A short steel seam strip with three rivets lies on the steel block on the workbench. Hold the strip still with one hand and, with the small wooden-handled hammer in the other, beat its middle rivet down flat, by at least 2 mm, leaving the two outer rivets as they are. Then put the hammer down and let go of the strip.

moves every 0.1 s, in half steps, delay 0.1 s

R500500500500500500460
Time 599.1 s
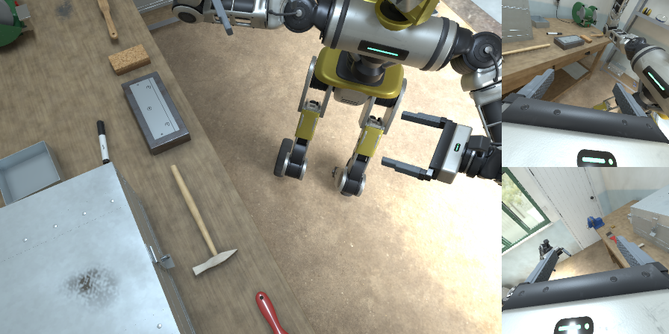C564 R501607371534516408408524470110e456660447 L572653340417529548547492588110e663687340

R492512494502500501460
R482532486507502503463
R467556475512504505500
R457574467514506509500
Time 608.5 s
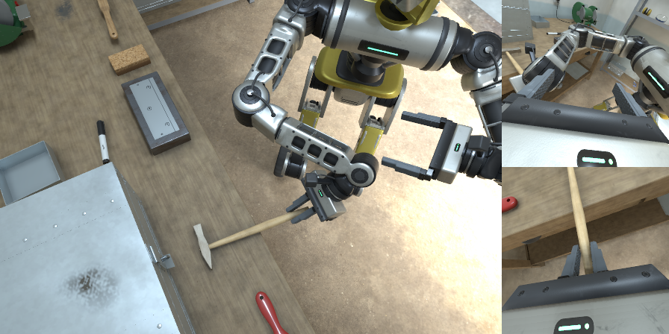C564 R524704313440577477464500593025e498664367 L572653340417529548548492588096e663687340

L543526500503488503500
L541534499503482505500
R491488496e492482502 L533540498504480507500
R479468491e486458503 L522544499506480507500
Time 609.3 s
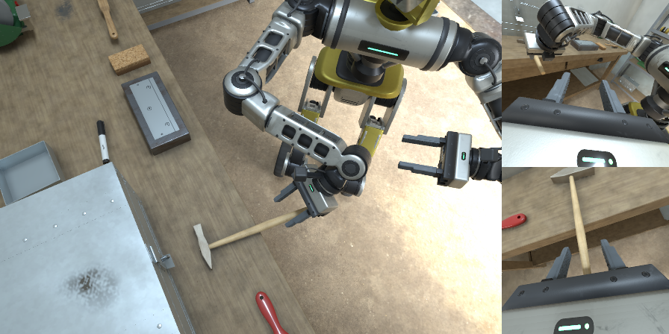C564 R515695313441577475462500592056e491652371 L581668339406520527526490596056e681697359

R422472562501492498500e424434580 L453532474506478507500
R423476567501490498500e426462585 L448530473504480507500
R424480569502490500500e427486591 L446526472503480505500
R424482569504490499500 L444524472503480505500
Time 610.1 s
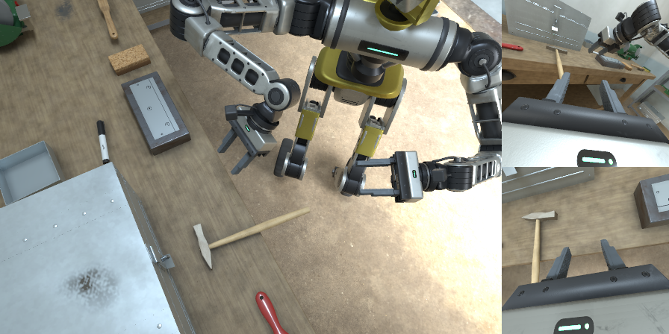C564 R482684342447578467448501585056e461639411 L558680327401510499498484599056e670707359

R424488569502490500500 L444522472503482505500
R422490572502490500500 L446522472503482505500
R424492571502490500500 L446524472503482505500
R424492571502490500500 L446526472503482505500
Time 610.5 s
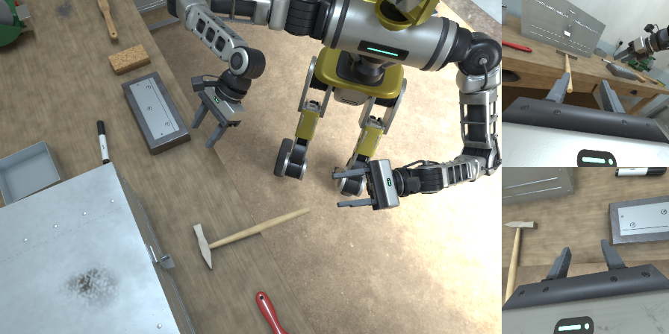C564 R465681357451579464441500581056e456648438 L546685321401506486485481597056e659712358

R424496571502490500500 L446526474503482505500
R424500571500490498500 L446526474505484505500
R424504571500490498500 L447528476505484505500
R424506571502490500500e539550569 L447530476503484503500
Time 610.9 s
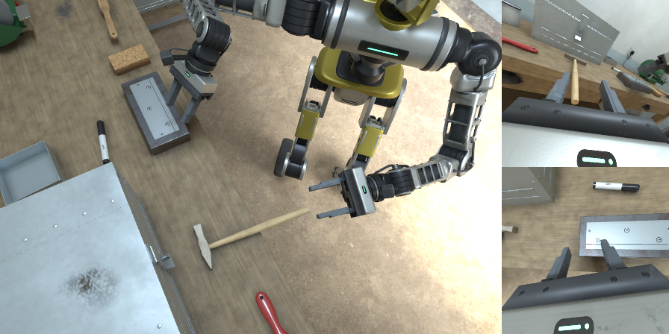C564 R449680373455580460435501576056e461660462 L534691316403502474474477594056e645718362

R424508571502490500500e538548557 L450532479503486503500
R424510569502490500500e536538549 L453538482503488503500
R431510566502490500500e532530538 L460540489502492501500
R443506555502492500500 L470536497
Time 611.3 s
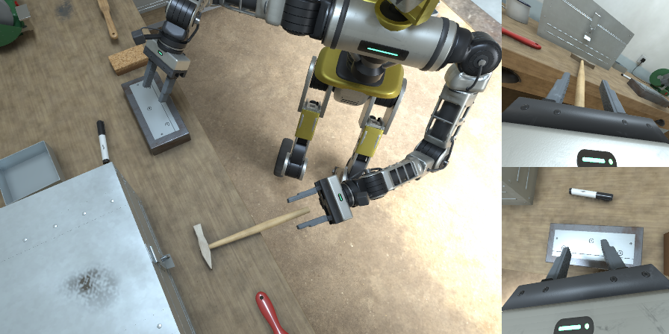C564 R433682389459581458429501570056e469670476 L522698311407500464465474590056e631722367

R456506541502494500500 L479532499
R470504528500496500500 L485524499
R483502516 L492512500
R494500508 L498504500
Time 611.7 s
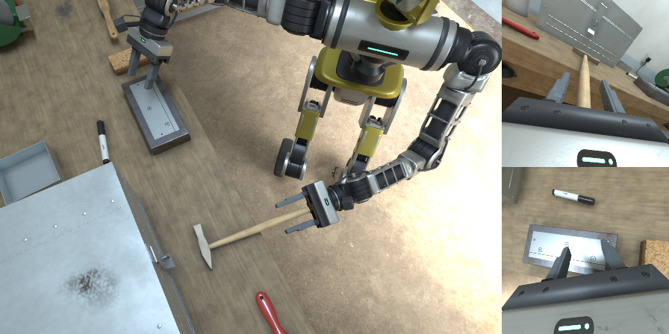C564 R423683399462581456425501566056e473673480 L517705311407500463464474590056e628721367

R498500500
hold
hold
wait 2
R502522500500500500460 L500502500498498500460
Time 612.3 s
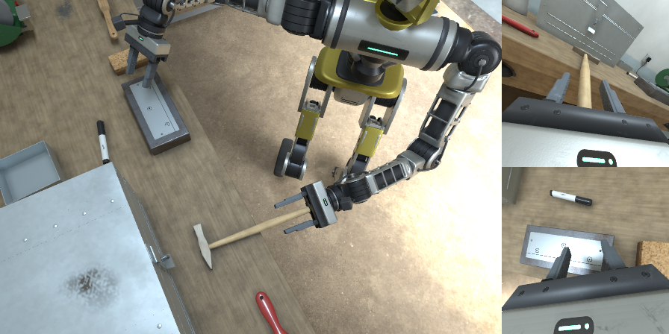C564 R422683400461581456425501567056e473673480 L517705311407500463464474590056e628722367

R502544500502500501460e513512513 L500502498498498500460
R500546502502500501478e512514509 L500500498500500500460
R500536500 L500500500500500500480
R500526500 L500500500
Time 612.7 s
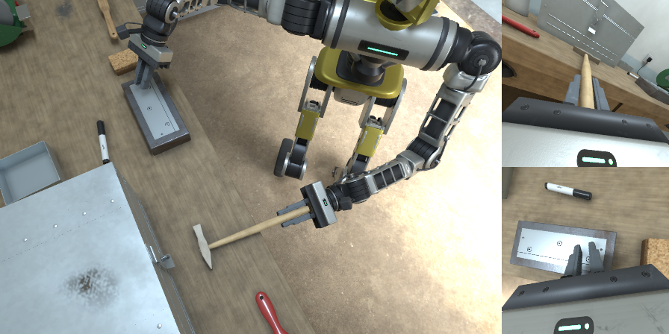C564 R422690400461581457425500567014e475675482 L517705310407500462464475590020e628722368

R500518500
R500510500
hold
hold
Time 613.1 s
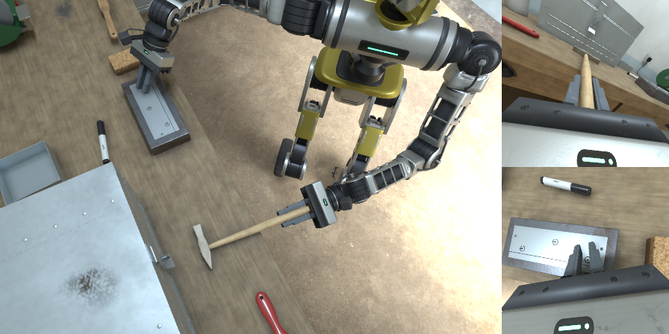C564 R422694400461581456425500567014e476676483 L517705311407500462464475590020e628722368

R500508502
R500514502
R500520502
R500526502
R500528502
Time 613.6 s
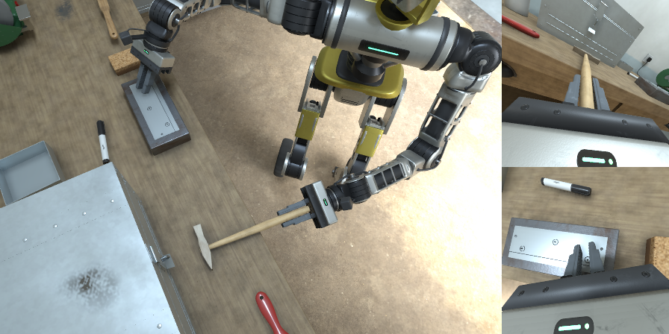C564 R422694400460580455425499567014e477676483 L517705311407500462464475590020e628722368

hold
hold
R500530502 L498496499493500497500
R500532502 L496492499484502493500
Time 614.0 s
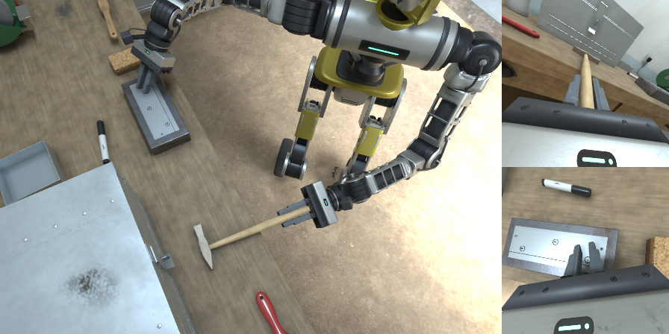C564 R422694400459579455425499567014e477676484 L517705311407500462463475590020e628722368

R500534502 L496486499475502489500
L496484499468502487500
L496482499466504487500
L494484499466504487500
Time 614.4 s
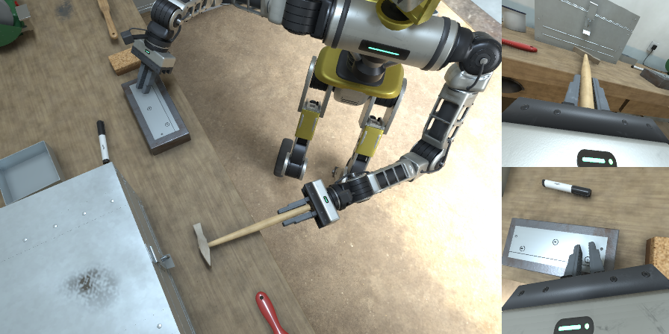C564 R422694400459579454425499567014e478676484 L517702310407500464464496593020e629720365

L494484501466504487500
L494484501464504488500
L495486503464504488500
L493486504464504488500
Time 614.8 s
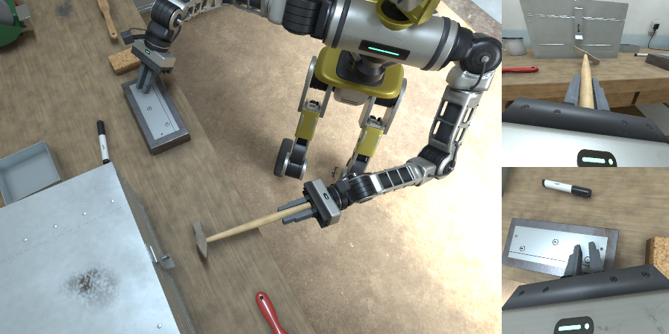C564 R422694400458579454425499567014e478676484 L516698311406499467467524591020e632716358

L493488504467504489500
L493488504467506489500
L493488506465506490500
L493490506465504490500
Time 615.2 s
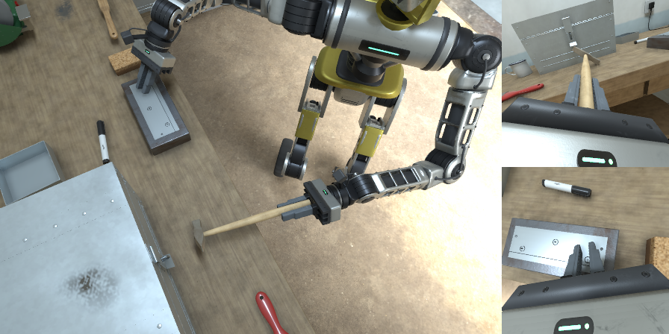C564 R422694400459579454425499567014e478676484 L516696312405499470474550583020e634712353

L494490508467504489500
L493492506467504489500
L492494508465504492500
L492494508465504492500e502490491
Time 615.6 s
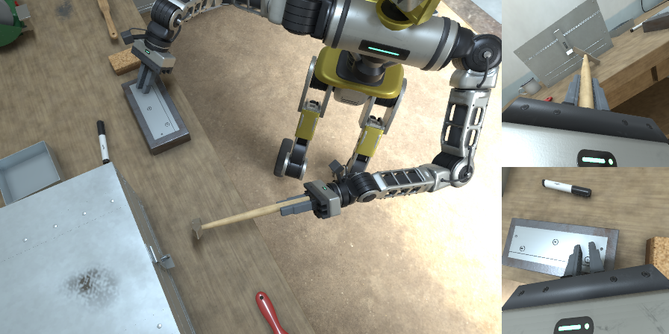C564 R422694400459579454425499567014e478676484 L515693314404499473481571567020e636707348

L494492508465504492500e502492491
L494490508465504492500e503486487
L494486508465504492500e503486487
L493478512466504494500e500486490
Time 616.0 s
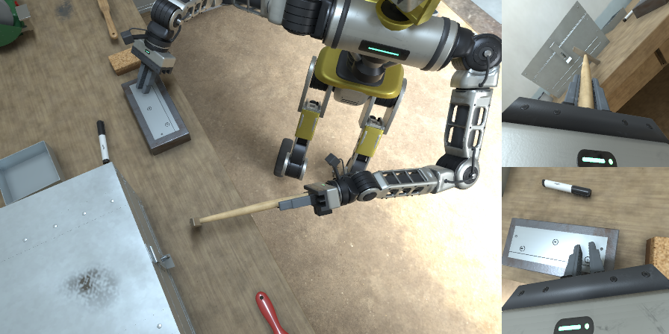C564 R422694400459579455425499567014e478676484 L514692315403500477489588546020e636704345

L486466520466506496500e495484487
L479454532467508500500e488482484
L463448552476512504500e471488490
L451444569487514507500e455496500
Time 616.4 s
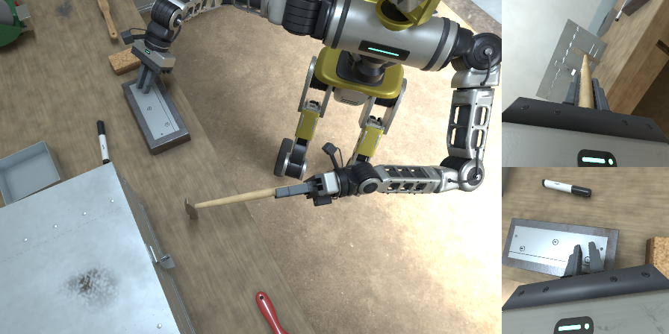C564 R422694400459579455425499567014e478676484 L512684321402500482495597524020e636700342

L445446579494516510500e446500505
L443450579498516511500e441502510
L441458582500516508500
L440464584500514508500
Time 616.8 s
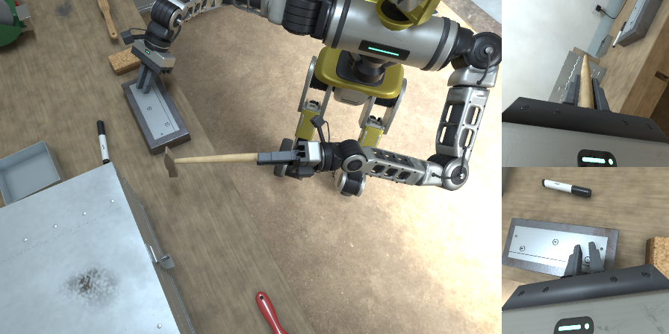C564 R422694400459579455425499567014e478676484 L500673339400495494494598521020e625698342

L440476584500514510500e433512528
L438482587500516510500e434514534
L439490588500518510500e436508536
L440498586500516508500e440504535
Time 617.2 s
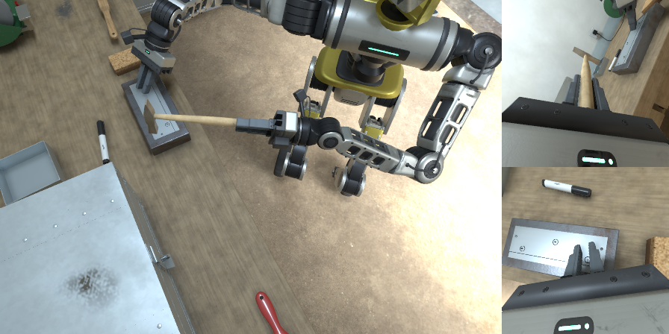C564 R422694400459579455425499567014e477676484 L487668358401491505492597522020e610699347

L446504574500514508500e450500532
L455502562499512506500e459496526
L467500545499508506500e472496519
L478500528
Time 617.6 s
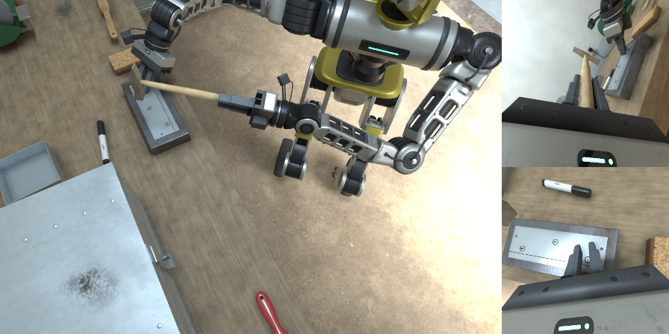C564 R422694400459579455425499567014e478676484 L477668374402487516491597522020e599698353

L487502513501502504500
hold
hold
L498500499
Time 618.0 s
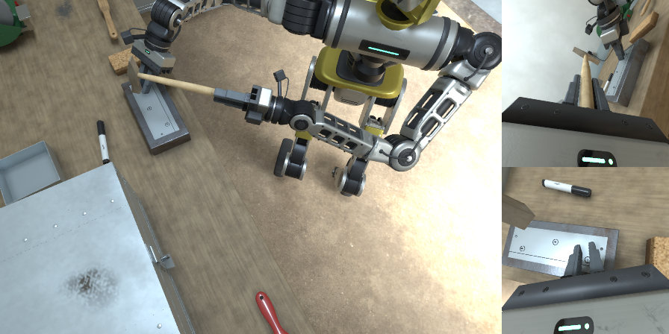C564 R422694400459579455425499567014e478676484 L476668377402487517491597522020e596698355

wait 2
L495500497
L493502497503500503500
hold
L496500499501500504500
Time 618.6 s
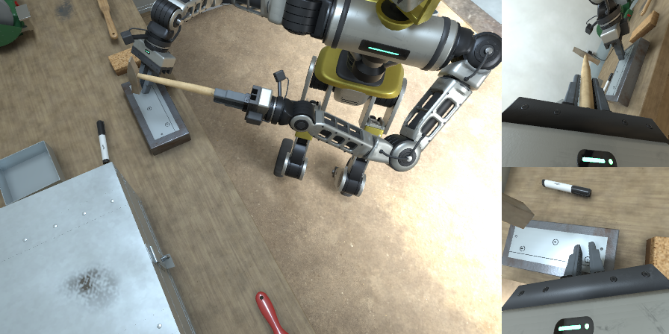C564 R422694400459579455425499567014e478676484 L475668376402487517491597523020e596698355

hold
hold
L500452500502500518500
L504438501501500522500
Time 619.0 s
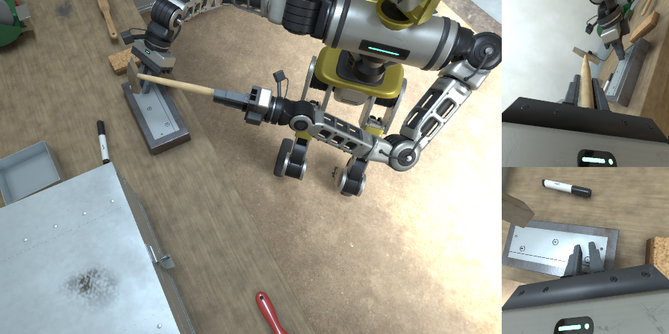C564 R422694400459579455425499567014e478676484 L475668376402486517490597523020e596698355

L500588508494502477500e514514499
L493734506490502430500e526512488
L481602505497500470500
L471396507505498532500
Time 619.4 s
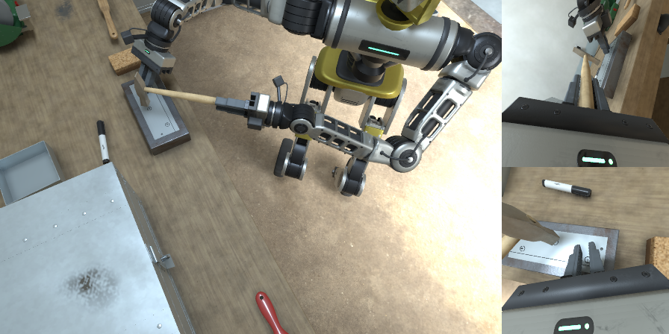C564 R422694400459579455425499567014e478676484 L476682378402501518504598519022e598699355

L489342496508498541500
R500536502 L520390487505498530500
L516592490495500470500
L499734504489502429500
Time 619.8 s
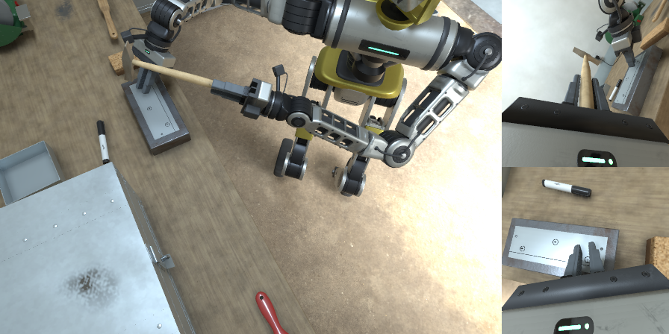C564 R422694400458579454425499567014e478676484 L475660377404477516481595523020e594699358

L481600505496500472500
L469394507505500532500
L487338497508500541500
R500538502 L520388489505500530500
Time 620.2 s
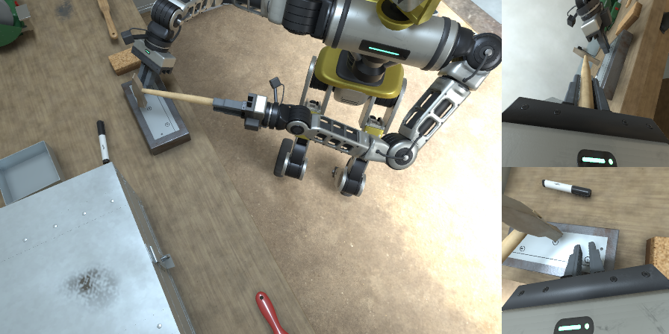C564 R422694400458579454425499567014e478676484 L473674378402490517494598521020e595700358

L517592492497500472500e533506476
R500536502 L499732504490502430500e534502471
L481598505496500472500e499498496
R500538502 L470394505506498534500e462492523
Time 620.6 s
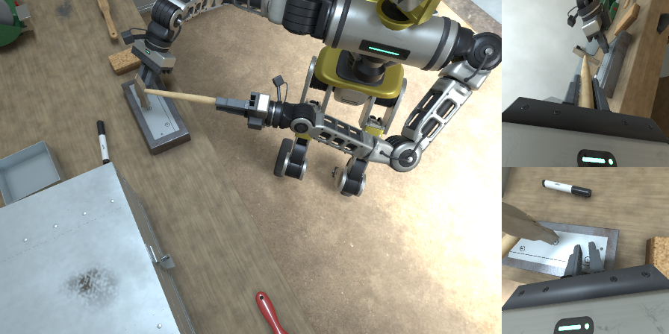C564 R422694400458579454425499567014e478676484 L476683378402502518505598519024e598699355

L489340496508498543500e467486516
L518388490505500532500e496498501
R500536502 L515590492496502472500e531512482
L499732504490502430500e534506478
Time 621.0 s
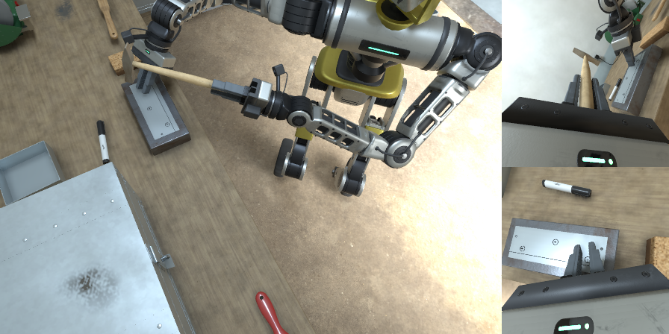C564 R422694400458578454425499567014e478676484 L475660377404478516482596523020e594699358

L481598507496500472500e500498500
L469402507507498529500e460492524
L472386504506500527500e461482515
L490442502501502514500
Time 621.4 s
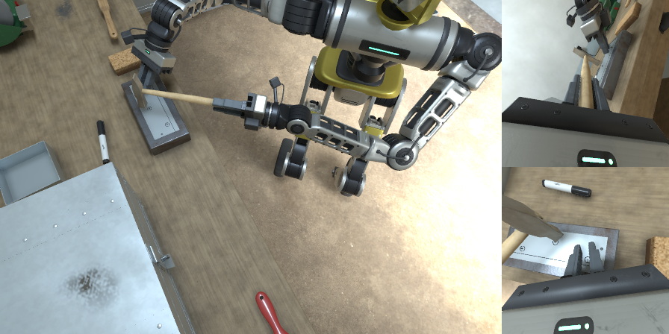C564 R422694400458579454425499567014e478676484 L473675378402491516495598521020e595700358

L495494497
L496498501500500500500
hold
hold
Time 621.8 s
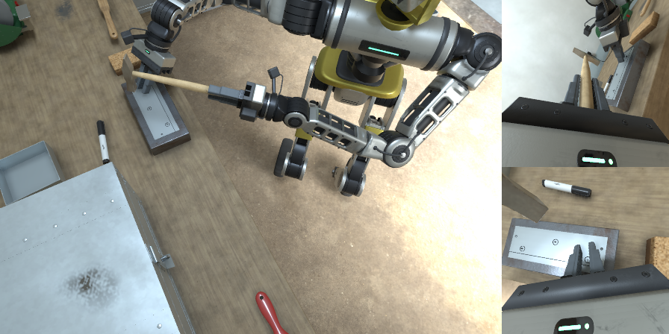C564 R422694400458579454425499567014e478676484 L472668379402487517491597521020e593698358

L512456489505500521500
L525444484508500525500
L517592494499500478500
L497734507490502430500
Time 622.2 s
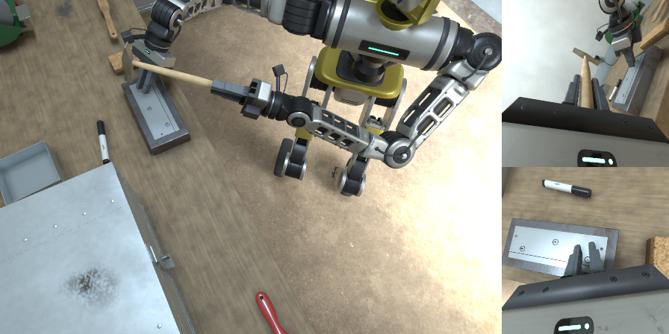C564 R422694400458579454425499567014e478676484 L475660377404477517482595524020e594699358

L481600505496500472500
L472396503505498532500
L488340495508498541500
L516390490505500530500
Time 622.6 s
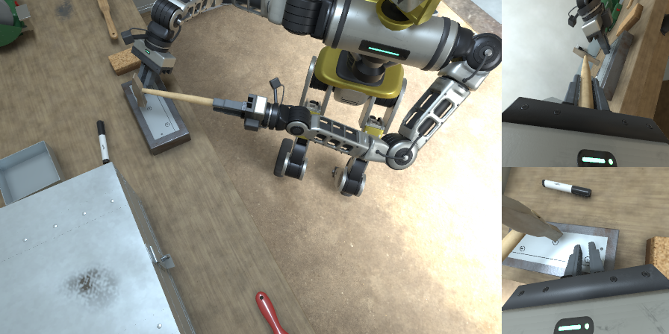C564 R422694400458579454425499567014e478676484 L473674378402489517493597522020e595701359

L515592494495502470500
L499732506489502429500e536502471
L481598505497500472500e501494494
L471394501506498534500e464490521
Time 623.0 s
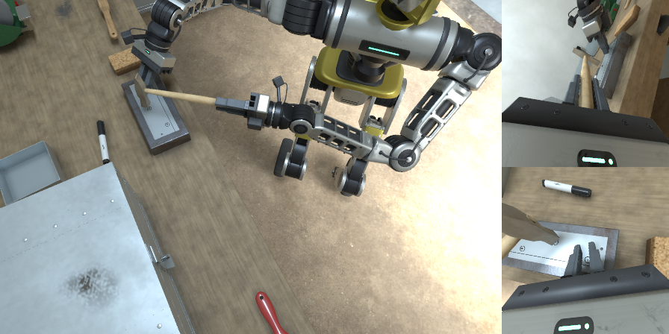C564 R422694400458579455425499567014e478676484 L476683378402501518504598520023e598700355

L488340495508498543500e466484514
L519388492505500530500e494496501
L515588494496502472500
L499732506490502430500
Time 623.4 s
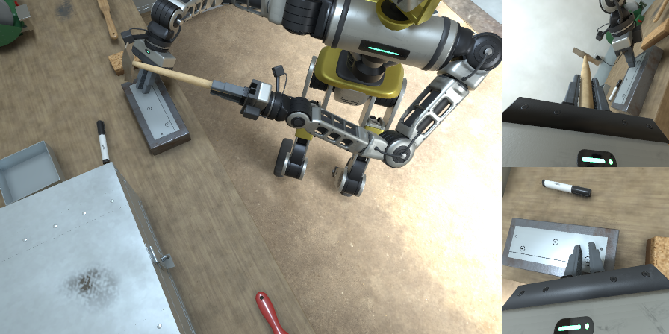C564 R422694400458579454425499567014e478676484 L475660377404477516481595525020e594699358

L481600505496500472500
L470394505505498532500
L488340495508498541500
R500538502 L518390490505500530500
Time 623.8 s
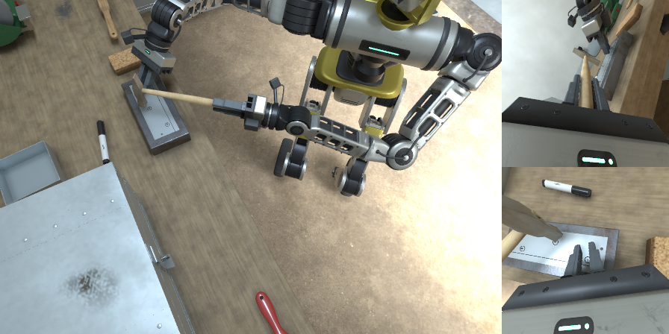C564 R422694400458579454425499567014e478676484 L473674378402489517493597522020e595700359

R500536502 L515590492496502472500
L497730507490502430500
L481598505497500472500
L472394504508498533500
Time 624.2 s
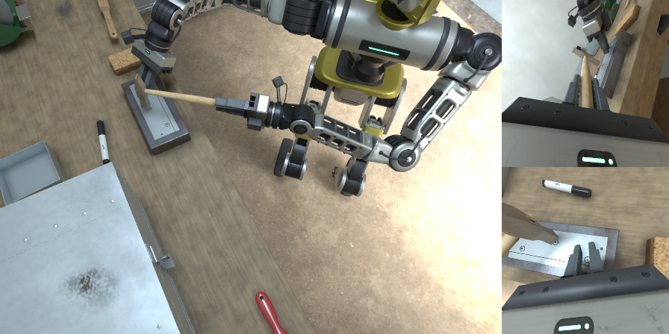C564 R422694400458579455425499567014e478676484 L476683378402501518504598520023e598701356

L488340495507498539500
L518388490504500526500
L515590494495502470500e531504476
L499732506490502430500e535504473
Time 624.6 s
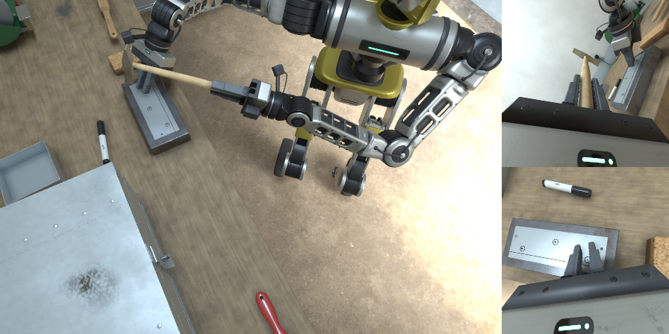C564 R422694400458579454425499567014e478676484 L475660377404479516483595524020e594700359

L481600505496500472500e501500498
L472394503506498534500e464492523
L488338495508498543500
L518388490505500530500
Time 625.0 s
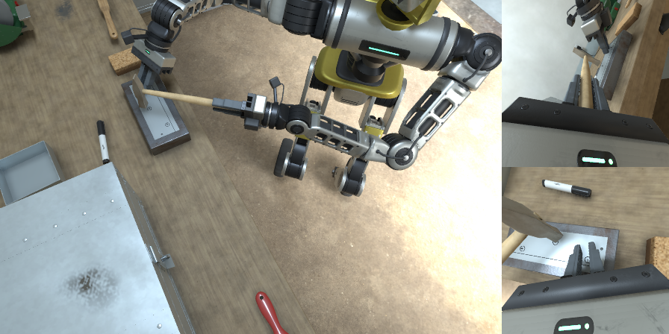C564 R422694400458579454425499567014e478676484 L473674378402491516494597522020e595700358

L515590494496502472500
L499730506490502430500
L481598505496500472500
L470394505505498532500
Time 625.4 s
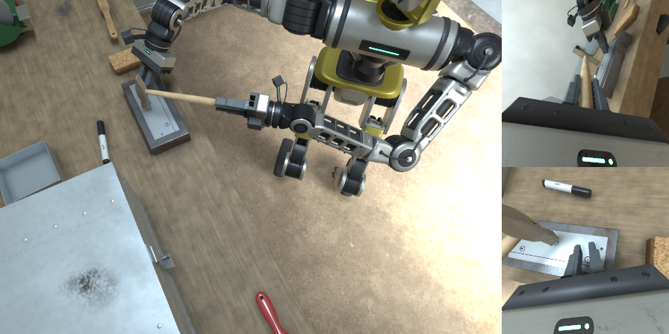C564 R422694400458579455425499567014e478676484 L476683378402502517506598520024e598700356

L488340495508498541500
L518388490505500530500
L515590492496500472500
L499732506490502430500e535508475
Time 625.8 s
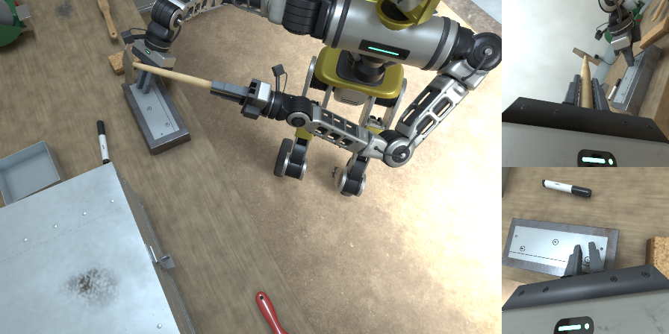C564 R422694400458579454425499567014e478676484 L475661377404479516483595524020e594699358

L481600507496502472500e503498493
L468402503505498532500e464488521
L472382503507498529500e463482517
L490442502
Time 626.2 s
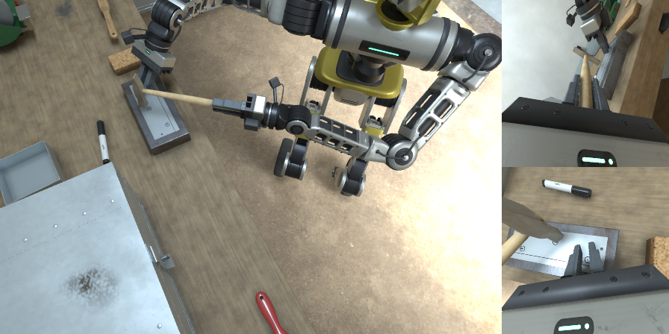C564 R422694400458579454425499567014e478676484 L473675378402491516495597522020e595700358

L497496497500500500500
hold
L498490500501500506500
L512450499503500520500
